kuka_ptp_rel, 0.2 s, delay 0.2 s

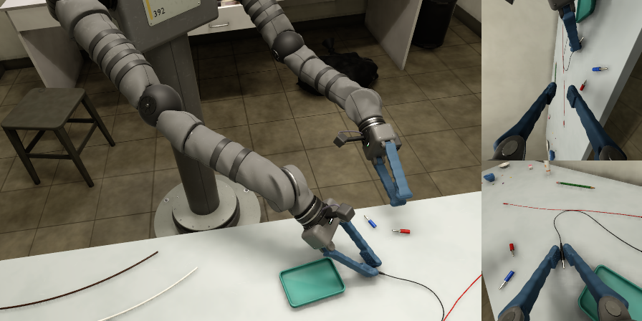R joints 60 4 -45 27 -144 32 -14, 872 -112 18, 76 25 -60, 31 -95 0, 7. L joints 42 2 -20 53 -130 32 -145, 831 39 81, 80 -53 -29, -23 18 -96, 24. Camera 1006 -524 740, -56 43 -71, 67 74 -8

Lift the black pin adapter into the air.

R: GRIP(12.6)
